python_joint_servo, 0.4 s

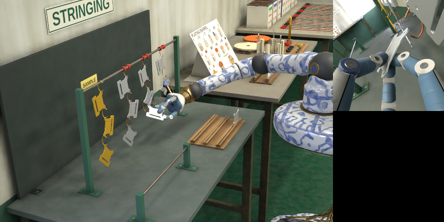R joints 38 99 73 75 11 42 38, 651 233 138, 19 98 -6, 45 -14 -88, 0, tips 0 -9 147, 6 5 146, -5 4 146. Torso joints 511. Base. Camera -129 1777 855, 40 -83 -38, -91 -42 -4
arm.servo_j([0.666, 1.731, 1.282, 1.308, 0.194, 0.732, 0.670])
arm.gripper.move(0.000)
arm.move_thumb(0.000, -0.009, 0.147)
arm.move_index(0.006, 0.005, 0.146)
arm.move_middle(-0.005, 0.004, 0.146)
torso.move(0.511)
base.move(0.000, 0.000, 0.000)

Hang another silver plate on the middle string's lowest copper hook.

arm.servo_j([0.646, 1.745, 1.281, 1.286, 0.195, 0.731, 0.660])
arm.gripper.move(0.001)
arm.move_thumb(0.000, 0.005, 0.139)
arm.move_index(-0.009, -0.005, 0.135)
arm.move_middle(0.010, -0.006, 0.135)
